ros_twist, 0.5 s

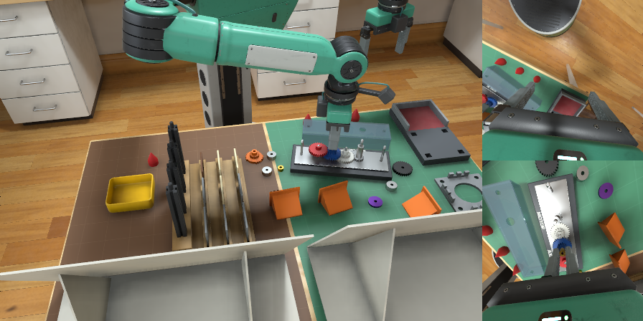R 607 -28 71, 0 0 -100, 82 -58 0, 13. L 451 218 153, 0 0 -100, 0 100 0, 110. Camera 1158 -494 673, -67 29 -68, 43 90 -5

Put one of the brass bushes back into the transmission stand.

right_twist: {linear: {x: 0.000, y: -0.001, z: -0.021}, angular: {x: 0.00, y: 0.00, z: 0.00}}
right_gripper: {position: 0.000}
left_twist: {linear: {x: 0.000, y: 0.000, z: 0.000}, angular: {x: 0.00, y: 0.00, z: 0.00}}
left_gripper: {position: 0.110}
